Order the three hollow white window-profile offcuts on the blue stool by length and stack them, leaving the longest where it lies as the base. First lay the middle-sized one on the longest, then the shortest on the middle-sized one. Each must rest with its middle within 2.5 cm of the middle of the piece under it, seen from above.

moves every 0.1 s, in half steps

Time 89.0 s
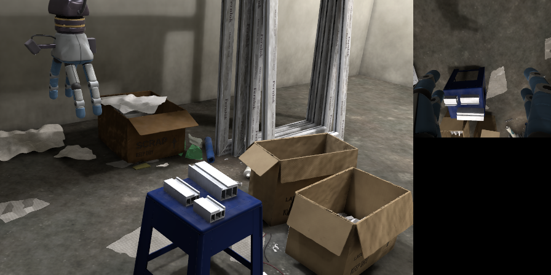C522 R428568460501600500436500577126t518426647i518574647m482574647r482426647e397425420

hold
R503502501500502500500t500504500i500496500m500496500r500504500
R508504504500506500500t500507500i500493500m500493500r500507500
R524512509501518502500t500510500i500490500m500490500r500510500
R541522518501532504500t500510500i500490500m500490500r500510500
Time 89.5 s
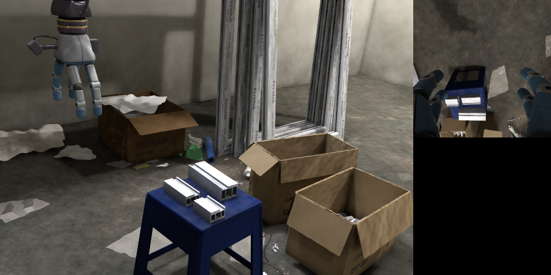C522 R429569461500600501440500580117t518434647i518566647m482566647r482434647e399426421

R558538526503544503500t500508500i500490500m500490500r500510500
R568552529503550503500t500506500i500490500m500490500r500510500
R575566531503554503500t500505500i500489500m500489500r500511500
R575574533503558503500t500506500i500489500m500489500r500511500
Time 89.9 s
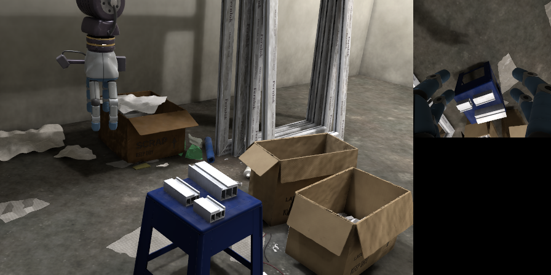C522 R443579467498600503470497595094t518443647i518554647m482554647r482446647e411436427

R574580533505558503500t500507500i500489500m500489500r500511500
R574580533505556503500t500508500i500496500m500496500r500504500
R573582531507556502500t500508500i500496500m500496500r500504500
R575582531506556500500t500498500r500502500
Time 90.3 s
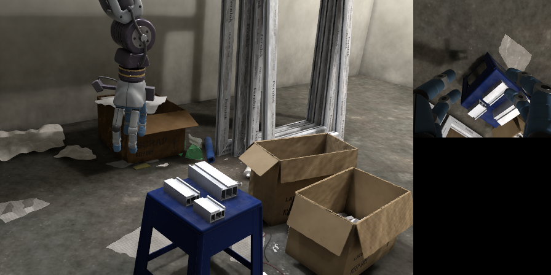C522 R456593473497600506505494600078t518451647i518545647m482545647r482455647e424453434

R575580531506556500500t500505500i500484498m500484498r500516498
R574580533506556500500t500499500i500499500m500499500r500501500
R574576533506556500500t500504500
R573570531506556498500t500503499
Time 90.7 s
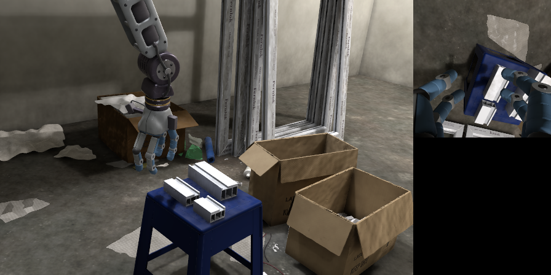C522 R473611480500599511549490587070t518454647i518540647m482540647r482460647e434471438

R570556530506554498500i500503500m500503500r500497500
R561542527505548496500t500502500
R547526521503536497500
R527514512503522497500
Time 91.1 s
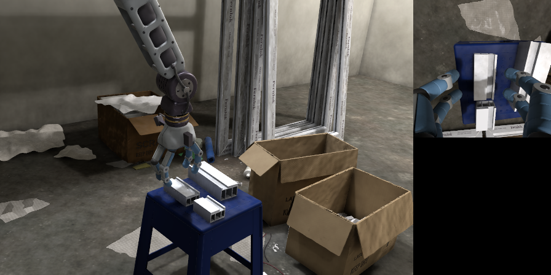C522 R486621486505599514574487566069t518457647i518543647m482543647r482457647e439485439

R513506507502510499500
hold
hold
R500502500
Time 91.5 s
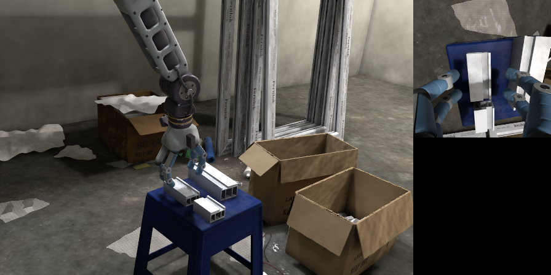C522 R488621487506599514577486562069t518457647i518543647m482543647r482457647e439486439

R501508497t500504500i500496500m500496500r500504500
R503516495t500503500
R504526492t500507499i500489499m500489499r500511499
R505536494t500502500i500498500m500498500r500502500
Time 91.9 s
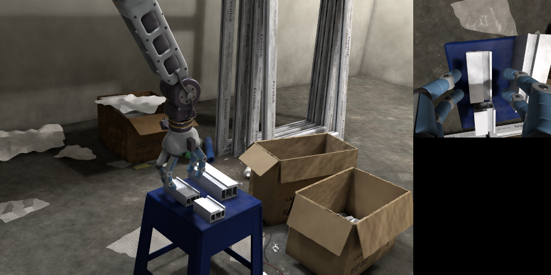C522 R488624486506599514577486562061t518461647i518538647m482538647r482462647e440488439

R503540495t500503500i500498500m500498500r500502500
R499536498t500505499i500494499m500494499r500506499
R500526500t500501500i500498500m500498500r500502500
R500516500t500503500i500496500m500496500r500504500
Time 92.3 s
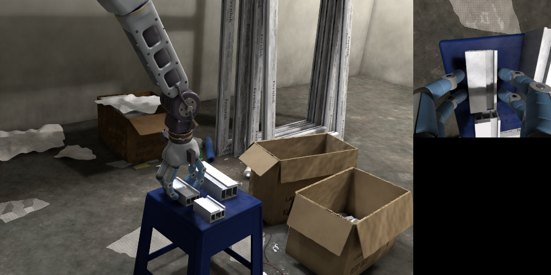C522 R488632485506599514577486562051t518466646i518533646m482533646r482467646e441495439

R500508500t500504501i500496501m500496501r500504501
Ri500495500m500495500r500505500
Rt500505500i500495500m500495500r500505500
Rt500505500i500499500m500499500r500501500
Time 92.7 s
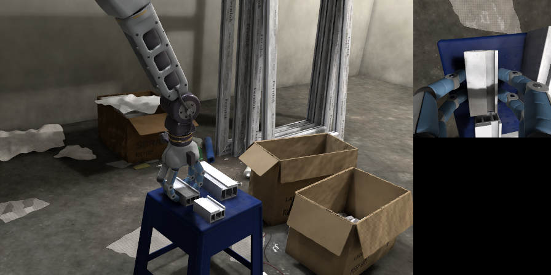C522 R488633485506599514577486562044t518469647i518530647m482530647r482470647e441495440

Rt500504499i500493499m500493499r500507499
Rt500509497i500485496m500485496r500515496
Rt500514495i500477493m500477493r500522493
R500496500t500514496m500479493
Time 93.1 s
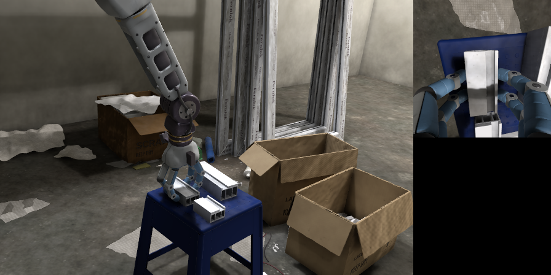C522 R488633485506599514577486562041t518471646i518528646m482528646r482471647e441495440

R503488501i500479494
R511472509i500480494
R522458516499502498500m500480494
R539446530499504498500
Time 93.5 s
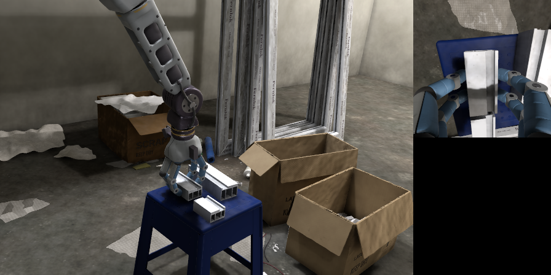C522 R490629486506599514577486562041t518471646i518528646m482528646r482471646e441493439

R553444542500504500500
R564452551500504500500
R565468553500506500500
R559488548500506500500
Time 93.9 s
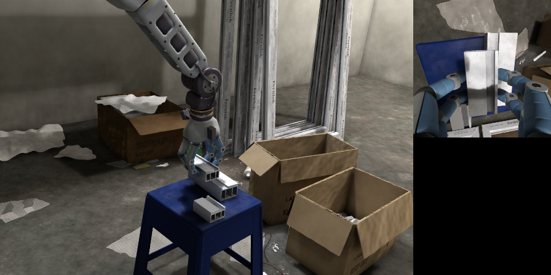C522 R503618496507599514579486559041t518471646i518528646m482528646r482471646e441498440

R551500541
R534506527502502499500
R519504515502502499500
hold
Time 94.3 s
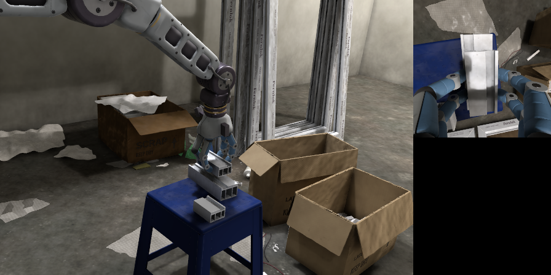C522 R510618502507599514581486558041t518471646i518528646m482528646r482471646e442511440

hold
hold
hold
R501504502
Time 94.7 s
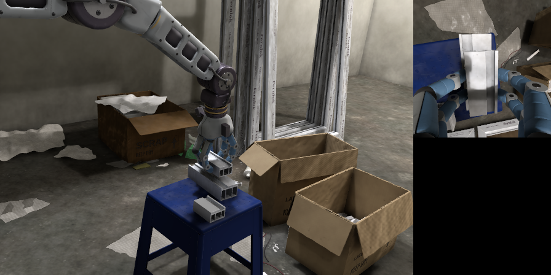C522 R510619502507599514581486557041t518471646i518528646m482528646r482471646e442512440

R501512502
R498518501
R500518500
R500514500
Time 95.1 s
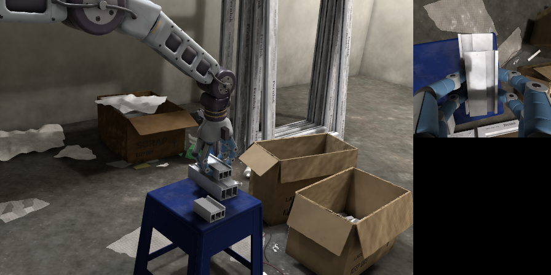C522 R510621503507599514581486557041t518471646i518528646m482528646r482471646e442515440

R500510500t500510498i500485496m500485496r500516496
Rt500503499i500495499m500495499r500506499
R500502500t500499500i500501500m500501500r500499500
hold
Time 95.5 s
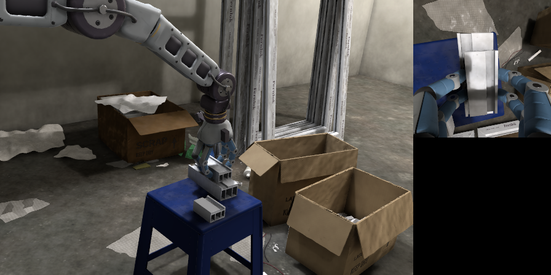C522 R510623503507599514581486557043t518470646i518529647m482529646r482470647e442516440

Rt500499500r500499500
Ri500501500m500501500
Rt500497500i500502500m500502500r500497500
Rt500496500i500504500m500504500r500496500
Rt500497500i500503500m500503500
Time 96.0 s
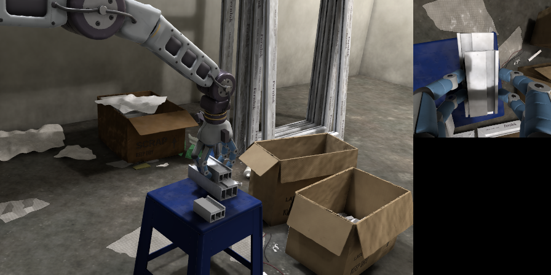C522 R510623503507599514581486557050t518466646i518533647m482533646r482467647e442516440

Ri500503500
hold
Rm500501500
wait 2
R500496500t500496500i500504500m500504500r500496500
R499488498t500493500i500507500m500507500r500493500
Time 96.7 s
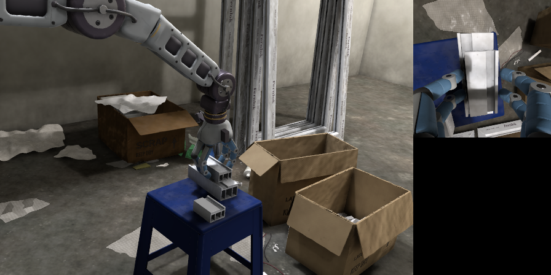C522 R510622503507599514581486557057t518464646i518536647m482536646r482464647e442516440

R499474496t500491500i500509500m500509500r500491500
R499464490
R499468469497498499500
R497478444
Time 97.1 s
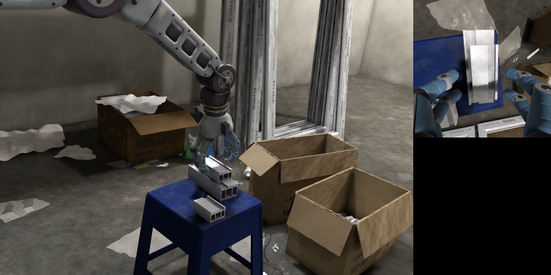C522 R510616498508599513580486558071t518456646i518544647m482543646r482456647e443507439

R494488420495496497500
R491496406495496497500
R491502400495496497500
R491508400495496497500
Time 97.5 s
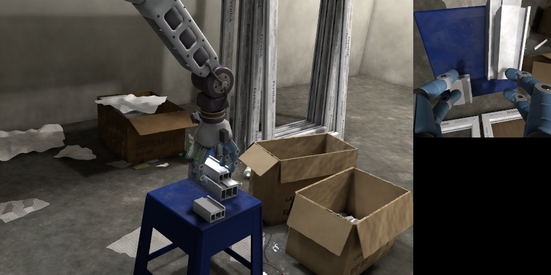C522 R508616479510599511578486560072t518456646i518544646m482544646r482456647e445491433

R492518410495496497500
R492528423
R494526449497498499500
R497516471
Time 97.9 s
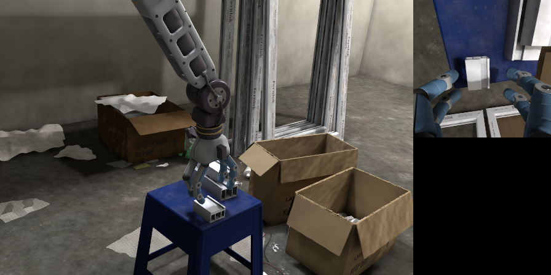C522 R507620466511599509577486562072t518456646i518544646m482544646r482456647e448487427

R499508490
hold
hold
hold
R501508502t500504500i500496500m500496500r500504500
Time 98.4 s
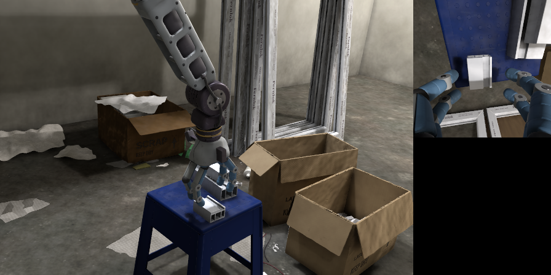C522 R507621465511599509577486562072t518456646i518544646m482543646r482456647e448487427

R501518502498498501500t500503500
R499530503t500508499i500489499m500489499r500511499
R499538503t500502500i500498500m500498500r500502500
R501542502t500503500i500497500m500498500r500503500
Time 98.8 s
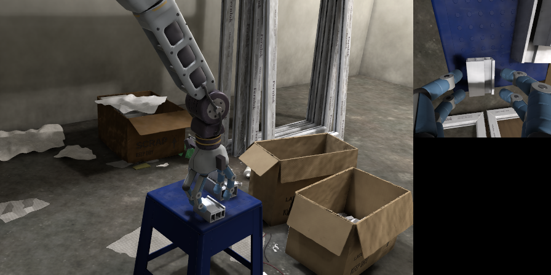C522 R507628465511599508576487563059t518462646i518537646m482537646r482463646e449492428

R500538500t500505500i500494500m500494500r500506500
R500528500t500501500i500499500m500499500r500501500
R500518500t500503500i500497500m500496500r500503500
Rt500504500i500495500m500496500r500505500
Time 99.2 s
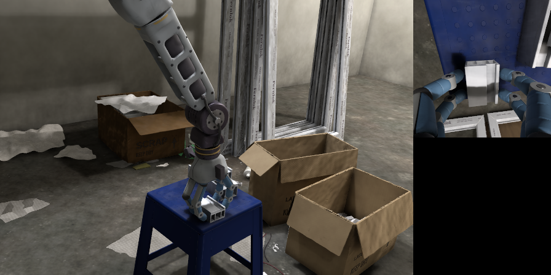C522 R507633465511599508576487563053t518465646i518534646m482533646r482466646e450497428

Ri500495500r500505500
Rt500504500i500495500m500496500r500505500
R500500500t500504500i500501500m500500501r500499500
Rt500502500i500496499m500496499r500505499
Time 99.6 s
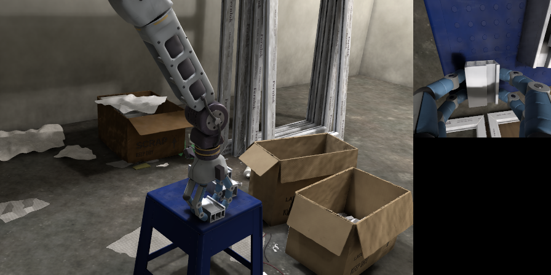C522 R507633465511599508576487563046t518469646i518531647m482532647r482469647e450498428

Rt500507498i500487497m500487497r500513497
Rt500512497i500479494m500479494r500520495
R500496500t500513496i500479494m500479494r500520494
R501486502t500513497i500480495m500481495
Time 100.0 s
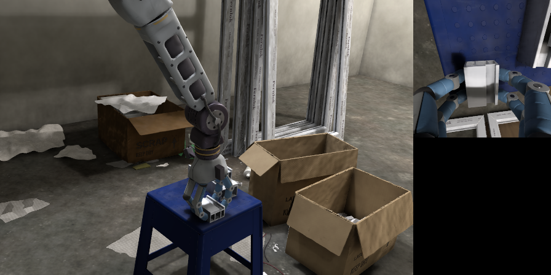C522 R507632465511599508576487563043t518470646i518529646m482529646r482470646e450498428

R502468506i500481495
R502452512
R503438535500502500500
R504434558
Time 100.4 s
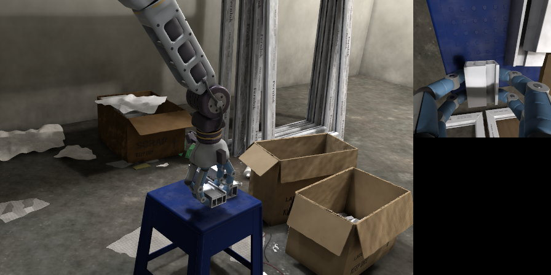C522 R507622470511599508577486562043t518470646i518529646m482529646r482470646e448491429

R507436582500504500500
R508444592500504500500
R508460598500506500500
R507478596
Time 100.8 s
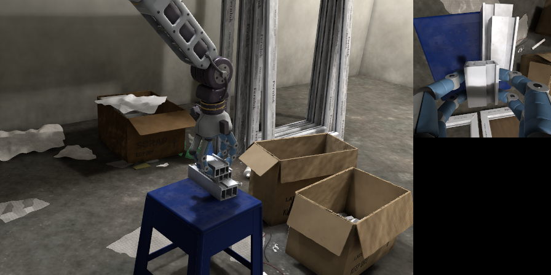C522 R509612489511599508579487560043t518470646i518529646m482529646r482470646e443492436

R505492589500504500500
R505498576500504500500
R504500553
R503502529
